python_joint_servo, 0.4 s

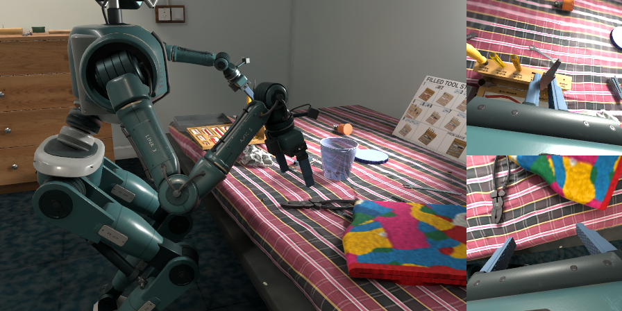R joints 22 31 -2 119 35 -115 4, 454 -316 178, 34 0 -94, 22 -97 8, 110. L joints 55 83 -65 95 66 -43 30, 529 518 189, 65 10 -75, 16 -99 1, 15. Torso joints 202. Base. Camera 136 -1230 575, 16 93 -34, 98 -17 0
right.servo_j([0.377, 0.543, -0.034, 2.069, 0.606, -2.001, 0.073])
right.gripper.move(0.110)
left.servo_j([0.962, 1.453, -1.128, 1.655, 1.159, -0.754, 0.519])
left.gripper.move(0.015)
torso.move(0.202)
base.move(0.000, 0.000, 0.000)

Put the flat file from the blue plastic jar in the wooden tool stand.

left.servo_j([0.969, 1.330, -1.112, 1.413, 1.247, -0.714, 0.325])
left.gripper.move(0.000)
